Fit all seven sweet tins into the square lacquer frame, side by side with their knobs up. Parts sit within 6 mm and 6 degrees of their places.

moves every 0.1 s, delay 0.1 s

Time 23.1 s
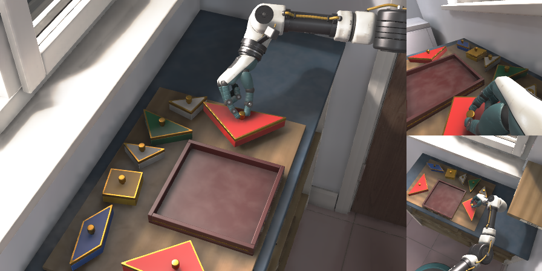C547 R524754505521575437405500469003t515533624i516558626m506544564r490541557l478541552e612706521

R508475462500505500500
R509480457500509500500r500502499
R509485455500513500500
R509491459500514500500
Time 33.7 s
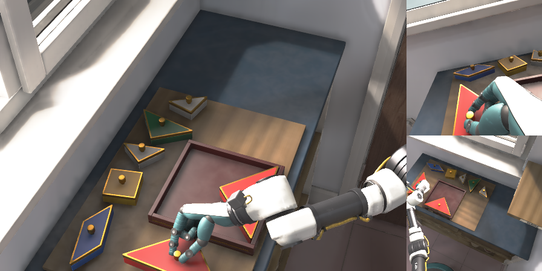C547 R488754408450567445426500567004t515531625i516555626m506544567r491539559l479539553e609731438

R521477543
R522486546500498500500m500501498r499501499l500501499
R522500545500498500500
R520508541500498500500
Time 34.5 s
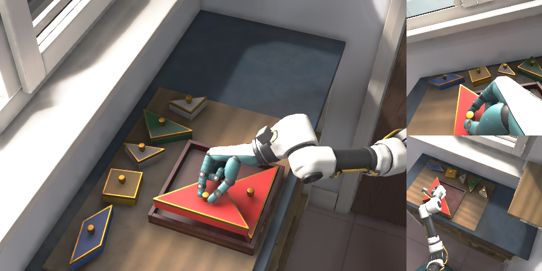C547 R502749439453567443423500564004t514531625i516555626m507545563r490542557l478542551e620744464

hold
hold
hold
R501499499
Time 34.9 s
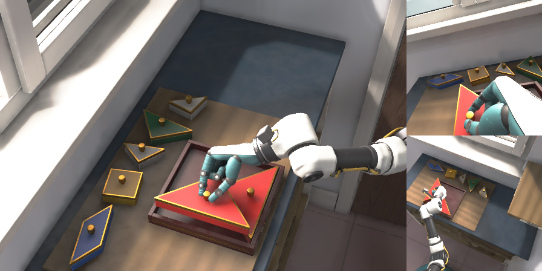C547 R502749439453567443423500564004t514531625i516555626m507545563r490543556l478542551e620744465

R500501499499500500500
R500502499
R501502500499500501500
R502503500
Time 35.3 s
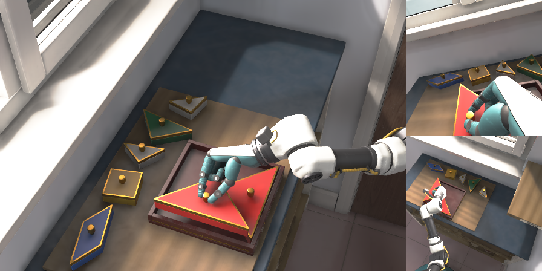C547 R502750439453566442423501564004t514531625i516555626m507545563r490543556l478542551e620744465

R502503500
R501502499
R501502499
R501502499
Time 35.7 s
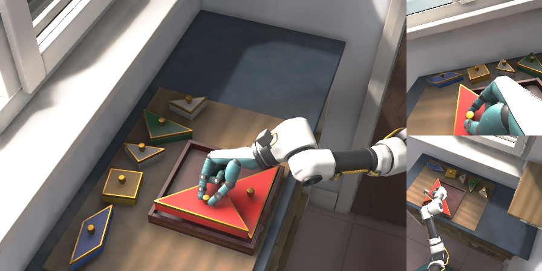C547 R502752439452566442423501564004t514531625i516555626m507545563r490543556l478542551e621744465

R502503499t504517495i503483494
R502503499
R502502499
R502502499
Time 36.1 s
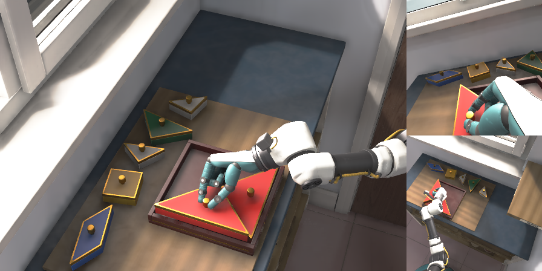C547 R502754439452566442423501564004t515530625i516555626m507545563r490543556l478542551e622745465

R502503499
R503503499
R502502499
R502502499
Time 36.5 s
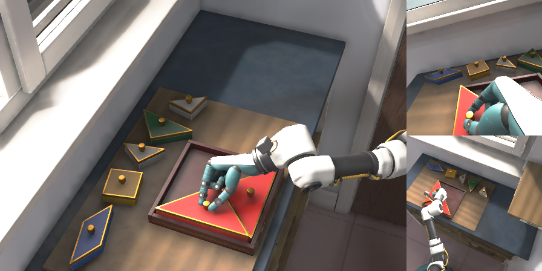C547 R503757439452566442423501564004t515530625i516555626m507545563r490543556l478542551e622745465

R502503499t503518494
R502503499
R502502499
R501500499
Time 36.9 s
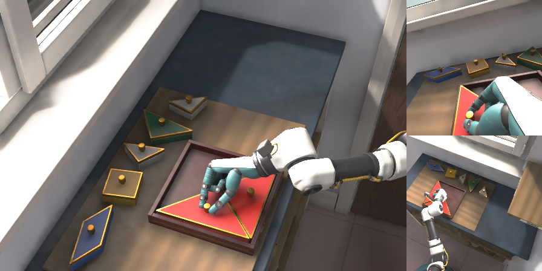C547 R503759438452566442423501564004t515531624i516556626m507545563r490543556l478542551e623745464

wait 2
Rt501509498i501491497
Rt500499500i500499500
Rt500498500i500502500
R501497499t501496500i500504500
R501495499t501491500i499515499m500500502r500499502l500499501
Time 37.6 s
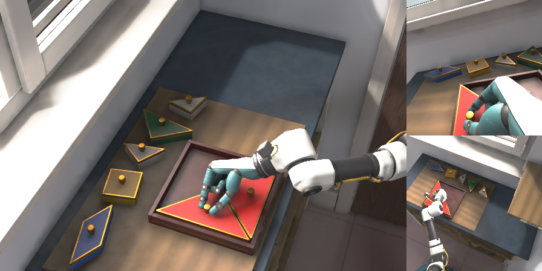C547 R503759438452566442423501564007t515529625i516557627m507545563r490543556l478542551e623745464

R502491501t500484500i499523498m500500504r500496503l500498505
R501485507t499490500i499516499m500499504r500499505l500499504
R500480515t500497499i500506499m500499508r500499503l501498504
R497481530t500502500i500499500m500499507r500501505l501499504
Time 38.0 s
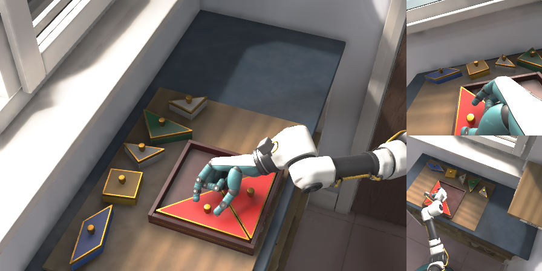C547 R503756439452566442423501564029t515516625i515576625m507544567r490540559l478540554e622745465

R495487543t500502500r500499505l501499504
R494492552500499499500
R494495556m500500501r500500502
R495497557501499500500r500500501l500500501
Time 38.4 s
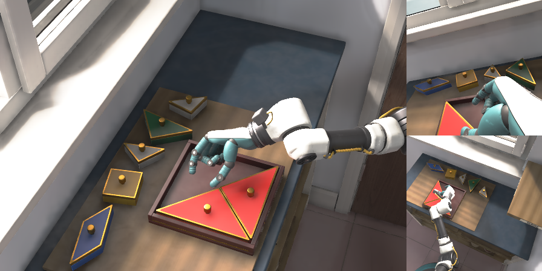C547 R501751456453566442423501564027t515518625i515576625m507543573r490540565l479539559e620741481

R495498556
R494498556501499500500
R494498557
R494497556
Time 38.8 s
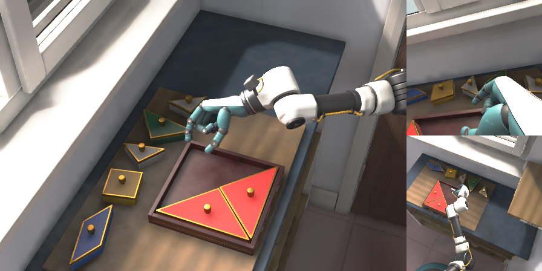C547 R498751480454567441422501562026t515518625i515576625m507543574r490540566l479539560e620732502

R494498556500499500500
R494500557
R494502556
R495507554501500500500
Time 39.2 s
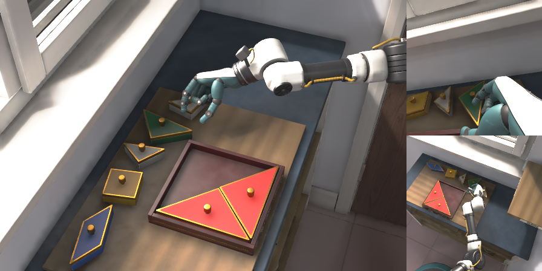C547 R495751504455566440421501561026t515518625i515576625m507543574r490540566l479539560e618722514

R495511549
R497509535
R499504520
R501501508501499500500
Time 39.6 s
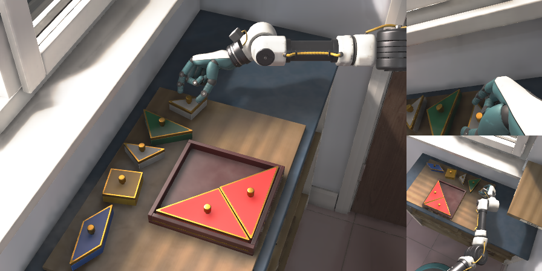C547 R493755524455567441421501561026t515518625i515576625m507543574r490540566l479539560e612715515

hold
hold
hold
hold
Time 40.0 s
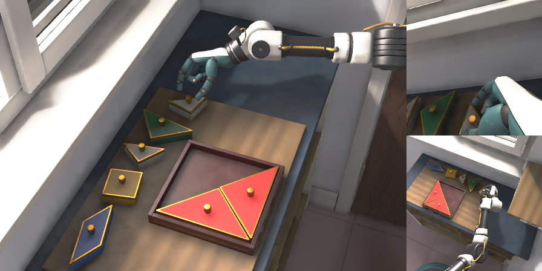C547 R492756527455567441420500560026t515518625i515576625m507543574r490540566l479539560e611714514

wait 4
R502501499t500505500i500495500
R502505499
R502508499t500505500i500495500
R502508499t500505500i500495500
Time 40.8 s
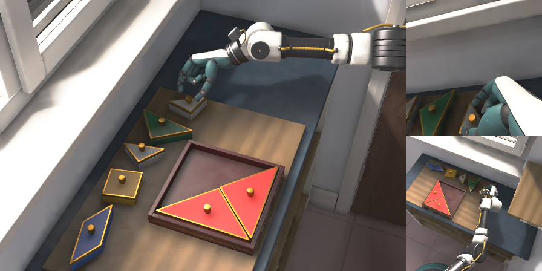C547 R492758527456567441420500560022t515521625i515572625m507543574r490540566l479539560e610714513

R502505498t500505500i500495500
R502502498t500505500i500495500
Rt500505500i500495500
Rt500505500i500495500
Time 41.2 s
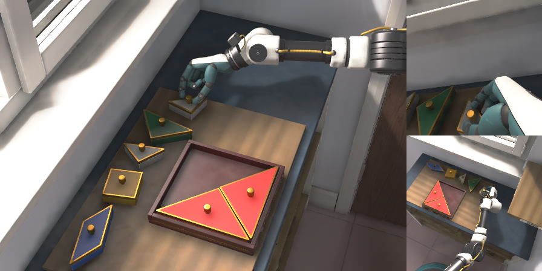C547 R492761527456567441420500560013t515527625i515567625m507543574r490540566l479539560e609715511

Rt499505500i500495500
Rt500505500i501495500
Rt500505500i501495500
Rt500501500
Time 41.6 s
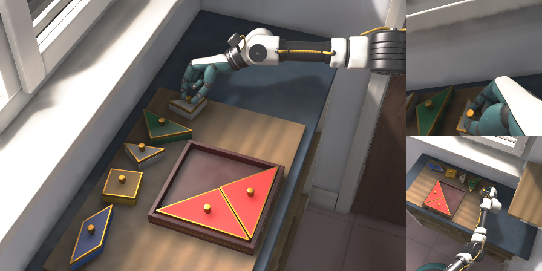C547 R492761527456567441420500560005t515532625i515561626m507543574r490540566l479539560e609715511

Rt500505498i500495498
Rt501510496i501491496m500500497r500500498l500501498
R503496498500501501500t502515495i502488495r500500497l501500497
R506492495500502501500t502513496m500500497l501501497
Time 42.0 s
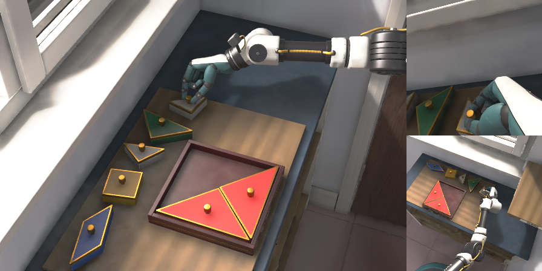C547 R492761527456567441420500560003t515533624i516559625m507543574r490540565l479539559e609715511

R510487490500503500500m500500497r500500497l501501497
R514482483500504500500t501512496m500500497r500500497
R517479478500506500500m500500497l500500498
R518478475500507500500m500500497r500500497l500500498
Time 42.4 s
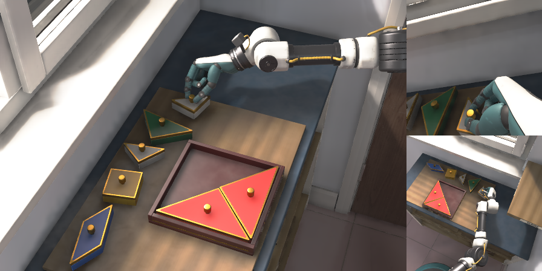C547 R495758523453567443423500564002t515534624i516559625m507544569r490540561l479540555e617717517

R519477472499507500500
R521475469499508500500m500500497r500501497l500501498
R524475465499509501500
R526479461500510501500t502512496m500500497l500501498
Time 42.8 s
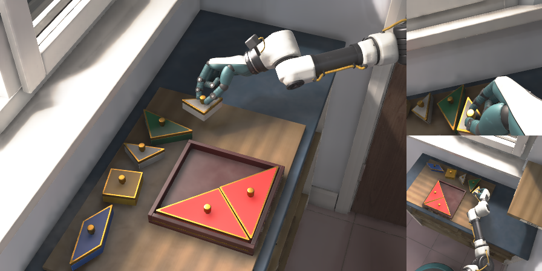C547 R503749512447568448430500571002t515534624i516559625m507544566r491540558l479540553e627716524

R529485458500511500500m500501498r499501499
R529492457499512500500
R529498457499512500500
R528502457499512500500r500501499
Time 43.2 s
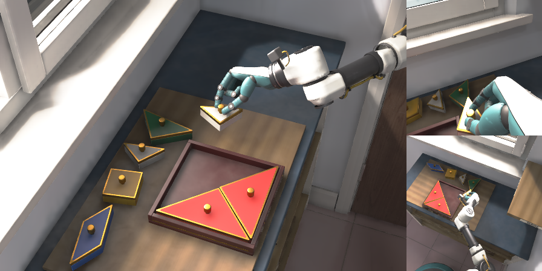C547 R514743496439567458442499582003t515534624i516559625m507545563r490542557l478541551e633720524

R528505458500511500500
R527511459500511500500
R523514463500509499500
R517511472500507499500
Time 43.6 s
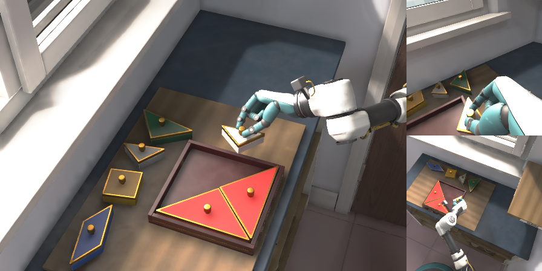C547 R525745479433567468457499590003t515534624i516559625m507545563r490542556l478541551e639742500

R510506484500504500500
R504502493
hold
hold
